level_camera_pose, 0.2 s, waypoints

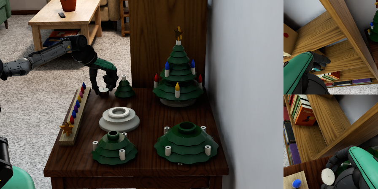R -151 583 1326, 1 100 0, 76 -1 65, 34, tips 15 22 125, 24 70 125, 6 70 126, -10 41 66, -21 39 60. L -218 283 1460, 0 100 0, -93 0 -36, 96, tips 15 12 123, 21 -106 124, 4 -106 125, -13 -107 122, -28 -104 102. Camera 605, -1 42 91, 100 3 0
R462646582501600500576499565034t500500500i500500500m500500500r500500500l500500500 L445571615500600500407500464096t500500500i500500500m500500500r500500500l500500500

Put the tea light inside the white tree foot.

R462645582501600501576499565017t501512497i500498500m500494498r500500497l501500497
